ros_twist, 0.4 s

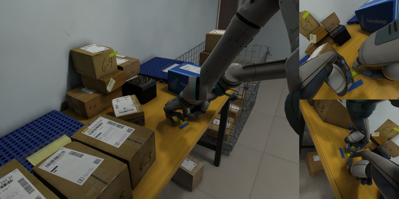R 538 272 0, 0 10 -100, 9 99 10, 0, tips 33 78 94, 29 110 115, 5 29 74, -8 26 69, -19 29 64. L 516 350 15, 8 -8 -99, -74 -67 -1, 0, tips 18 -40 102, 20 -54 103, 7 -33 75, -12 -49 116, -16 -31 62. Camera -142 445 496, 87 2 -50, -1 -100 -6

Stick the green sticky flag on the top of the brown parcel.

right_twist: {linear: {x: 0.000, y: 0.000, z: 0.000}, angular: {x: 0.00, y: 0.00, z: 0.00}}
right_gripper: {position: 0.000}
right_thumb: {thumb_x: 0.000, thumb_y: 0.000, thumb_z: 0.000}
right_index: {index_x: 0.000, index_y: 0.000, index_z: 0.002}
right_middle: {middle_x: 0.000, middle_y: 0.000, middle_z: 0.000}
right_ring: {ring_x: 0.000, ring_y: 0.000, ring_z: 0.000}
right_little: {little_x: 0.000, little_y: 0.000, little_z: 0.000}
left_twist: {linear: {x: 0.004, y: -0.005, z: 0.012}, angular: {x: -0.33, y: -0.29, z: -0.01}}
left_gripper: {position: 0.000}
left_thumb: {thumb_x: 0.000, thumb_y: 0.000, thumb_z: 0.000}
left_index: {index_x: 0.000, index_y: 0.000, index_z: 0.000}
left_middle: {middle_x: 0.000, middle_y: 0.000, middle_z: 0.000}
left_ring: {ring_x: 0.000, ring_y: 0.000, ring_z: 0.000}
left_little: {little_x: 0.000, little_y: 0.000, little_z: 0.000}
